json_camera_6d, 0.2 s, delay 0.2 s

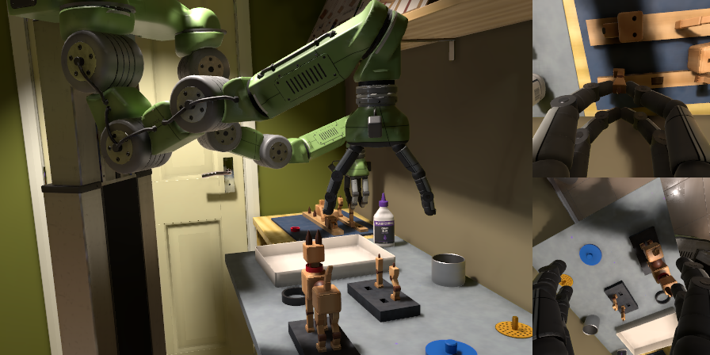R 171 40 747, 5 99 15, -97 1 23, 126, tips 18 -74 147, 18 74 147, -18 74 147, -18 -74 147. L 292 85 1580, 5 99 16, -15 -15 98, 9, tips 18 10 146, 18 -15 146, -18 -5 145, -18 5 145. Base. Camera 436, -5 -99 -16
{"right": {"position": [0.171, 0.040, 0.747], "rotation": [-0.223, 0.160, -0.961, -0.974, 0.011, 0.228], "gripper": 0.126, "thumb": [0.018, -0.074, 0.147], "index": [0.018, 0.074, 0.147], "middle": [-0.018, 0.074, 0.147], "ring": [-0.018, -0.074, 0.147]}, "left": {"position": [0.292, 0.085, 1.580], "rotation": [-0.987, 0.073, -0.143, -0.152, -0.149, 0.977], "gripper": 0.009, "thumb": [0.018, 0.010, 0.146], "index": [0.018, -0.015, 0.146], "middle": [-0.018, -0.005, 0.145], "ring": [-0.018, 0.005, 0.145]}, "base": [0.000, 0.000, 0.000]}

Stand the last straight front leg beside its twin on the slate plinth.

{"right": {"position": [0.170, 0.040, 0.747], "rotation": [-0.223, 0.162, -0.961, -0.974, 0.011, 0.228], "gripper": 0.126, "thumb": [0.018, -0.074, 0.147], "index": [0.018, 0.074, 0.147], "middle": [-0.018, 0.074, 0.147], "ring": [-0.018, -0.074, 0.147]}, "left": {"position": [0.282, 0.028, 1.527], "rotation": [-0.999, 0.048, 0.024, 0.016, -0.158, 0.987], "gripper": 0.000, "thumb": [0.018, -0.004, 0.140], "index": [0.018, 0.006, 0.138], "middle": [-0.018, 0.012, 0.136], "ring": [-0.018, -0.012, 0.136]}, "base": [0.000, 0.000, 0.000]}
